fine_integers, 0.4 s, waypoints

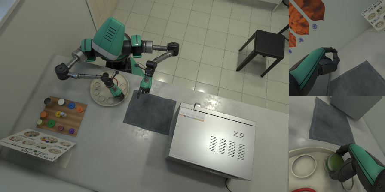R 501 24 36, 0 1 -100, 77 64 1, 52, tips 15 14 124, 24 81 125, 6 81 125, -10 43 56, -22 41 51. L 589 213 236, 43 -17 -88, -82 33 -47, 0, tips 33 -78 95, 29 -110 121, 5 -40 64, -10 -38 59, -22 -38 54. Base. Camera 1110 189 1522, -36 3 -93, 9 100 0
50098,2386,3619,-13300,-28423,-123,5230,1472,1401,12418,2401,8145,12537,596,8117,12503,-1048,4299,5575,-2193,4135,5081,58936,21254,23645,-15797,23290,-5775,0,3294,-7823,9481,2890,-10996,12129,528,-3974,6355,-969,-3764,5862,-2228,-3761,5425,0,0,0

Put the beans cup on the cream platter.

50025,2361,3372,-13299,-28424,-120,3745,1702,4024,11859,2274,6659,12362,643,6841,12229,-1071,4331,5553,-2150,4131,5077,58904,21249,23671,-15792,23287,-5776,0,3303,-7839,9544,2903,-11043,12103,526,-3976,6347,-970,-3768,5856,-2219,-3763,5416,-4,-14,-1
